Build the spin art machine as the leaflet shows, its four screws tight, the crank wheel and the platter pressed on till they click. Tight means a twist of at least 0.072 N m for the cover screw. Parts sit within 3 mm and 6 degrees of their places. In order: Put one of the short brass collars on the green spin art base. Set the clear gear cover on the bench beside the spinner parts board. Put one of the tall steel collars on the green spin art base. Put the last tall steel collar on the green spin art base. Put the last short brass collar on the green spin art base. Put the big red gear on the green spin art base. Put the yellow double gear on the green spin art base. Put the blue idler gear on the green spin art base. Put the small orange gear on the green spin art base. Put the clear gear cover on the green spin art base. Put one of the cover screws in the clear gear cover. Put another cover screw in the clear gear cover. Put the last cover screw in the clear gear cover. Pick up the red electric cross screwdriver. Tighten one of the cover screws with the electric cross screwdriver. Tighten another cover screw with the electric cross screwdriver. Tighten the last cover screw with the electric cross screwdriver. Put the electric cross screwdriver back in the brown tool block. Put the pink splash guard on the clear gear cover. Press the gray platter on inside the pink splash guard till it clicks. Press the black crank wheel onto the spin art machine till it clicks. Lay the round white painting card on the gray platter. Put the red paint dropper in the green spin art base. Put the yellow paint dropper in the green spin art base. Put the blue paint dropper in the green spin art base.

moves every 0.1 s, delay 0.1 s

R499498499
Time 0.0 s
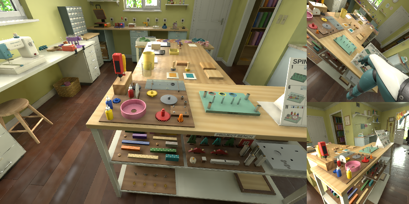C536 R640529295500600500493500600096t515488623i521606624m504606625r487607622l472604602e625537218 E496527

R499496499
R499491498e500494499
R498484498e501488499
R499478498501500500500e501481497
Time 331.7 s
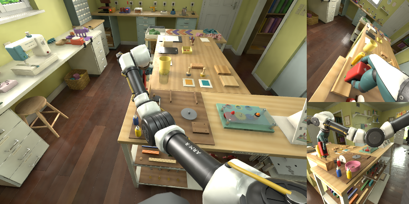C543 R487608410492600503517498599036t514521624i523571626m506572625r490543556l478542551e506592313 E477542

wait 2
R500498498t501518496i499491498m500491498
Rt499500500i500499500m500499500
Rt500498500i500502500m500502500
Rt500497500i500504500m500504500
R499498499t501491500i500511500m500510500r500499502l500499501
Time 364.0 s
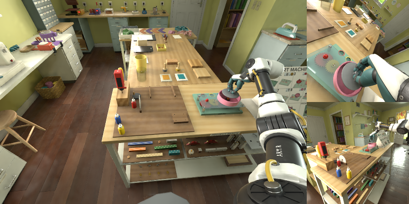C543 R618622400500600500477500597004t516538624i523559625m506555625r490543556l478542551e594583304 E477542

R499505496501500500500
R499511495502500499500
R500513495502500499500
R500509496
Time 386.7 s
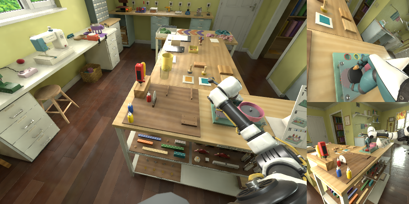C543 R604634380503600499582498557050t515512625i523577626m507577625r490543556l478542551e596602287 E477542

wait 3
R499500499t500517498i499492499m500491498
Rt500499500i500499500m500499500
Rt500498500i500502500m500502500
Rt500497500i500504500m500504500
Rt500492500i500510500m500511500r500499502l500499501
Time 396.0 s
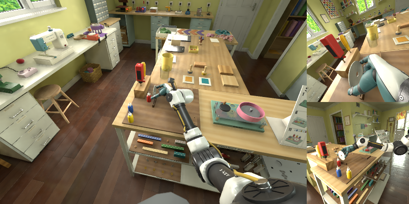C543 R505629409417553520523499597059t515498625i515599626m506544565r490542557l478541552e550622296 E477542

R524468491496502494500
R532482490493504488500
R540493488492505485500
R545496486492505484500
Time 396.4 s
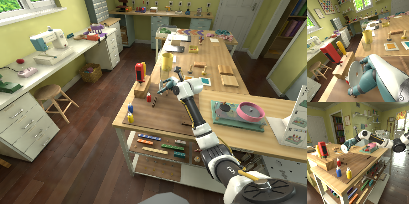C543 R517619406425563519527503596059t515497625i515599626m506544565r490543557l478541552e558619298 E477542

R549496485491505484500
R550496485491505484500
R550497485491505484500
R549497485491505484500
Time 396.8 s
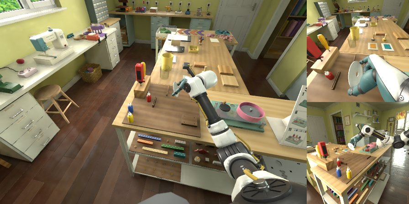C543 R538619400443580516536508593059t515497625i515599626m506544565r490543557l478541552e571614297 E477542

R550497485491505484500
R550497486491505484500
R550497486491505484500
R549497486491505484500
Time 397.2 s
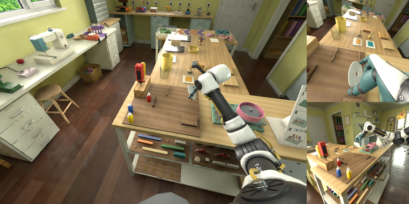C543 R560619393463593508545511589059t515497625i515599626m506544565r490543557l478541552e584606296 E477542

R550497486491506484500
R550498486491506484500
R550498486491505483500
R549498486491505484500
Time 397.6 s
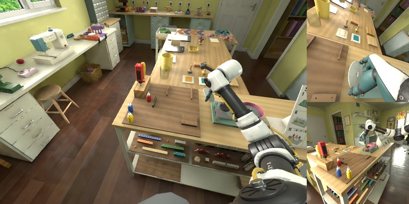C543 R582619387485599497555511583059t515497625i515599626m506544565r490543557l478541552e592599294 E477542

R549498486491506484500
R550498486491506484500
R550499486491505484500
R550499486491505483500t501505501i500492502
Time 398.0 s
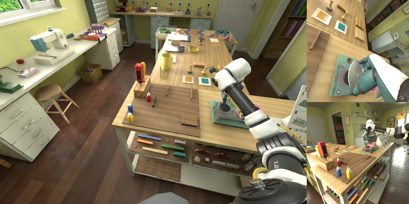C543 R604618381507599484563508577059t515497625i515599626m506544565r490543557l478541552e596595293 E477542

R550499485491506483500
R548499486491506484500
R545502487492505485500
R539506489493504487500t500508501i500495501
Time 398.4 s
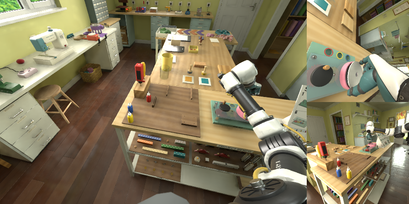C543 R626619375527592470571503571060t516496625i515597626m506544565r490543557l478541552e597594293 E477542

R525512492496502491500
R510517496
R501514498t499505500i500501500
Ri500503499
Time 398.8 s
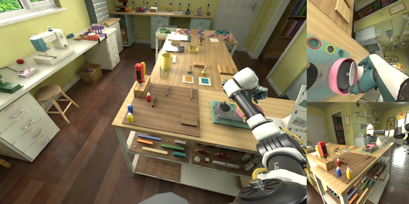C543 R635625372535587465572499569049t516503626i515590628m506544565r490543557l478541552e596596293 E477542

Rt500499499i500507498m500500510r500498509l501498507
R498498499500500500500t500500499i500504498
Rt500501499i500501498
Rt500503500i500498500m500500502r500500502
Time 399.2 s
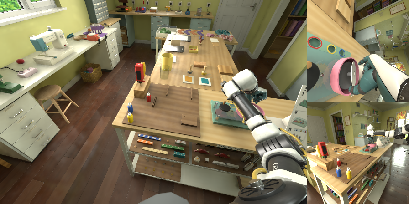C543 R635625372535587465572499569051t515504625i515596626m506544574r490540565l479539559e596596293 E477542

Rt500505500i500495500
Rt500505500i500495500
hold
Rt500504500i500496500
Rt500504500i500495500
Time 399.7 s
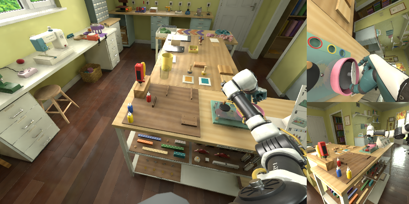C543 R635625372535587465572499569042t515510624i515590625m506544574r490540566l479539559e595596293 E477542

Rt500504500i500495500
Ri500495500
Rt500503500i500495500
Rt500498500i500495500
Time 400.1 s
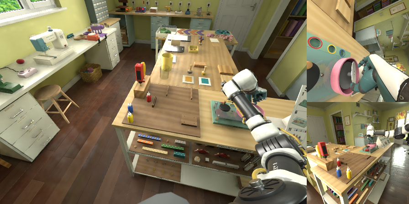C543 R635625373535587465572499569035t515513624i515584625m506544574r490540566l479539559e595596293 E477542

Ri500495500
Ri500495500
Ri500495500
Ri500495500
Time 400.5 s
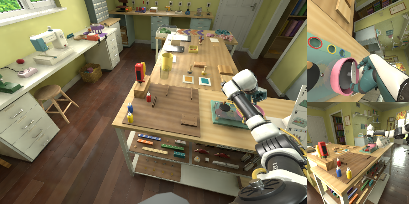C543 R635625373535587465572499569034t515512624i515578625m506544574r490540566l479539559e595596293 E477542

R499498499i500495500
Ri500495500
Ri500495500
Ri500495500
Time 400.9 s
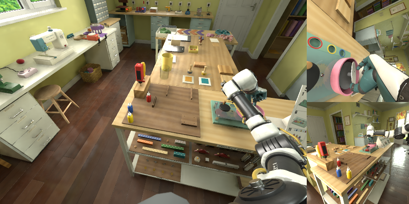C543 R635625373535587465572499569031t515511624i515571626m506543574r490540566l479539559e595597293 E477542

Ri500495500
Ri500495500
Ri500495500
Ri500494500
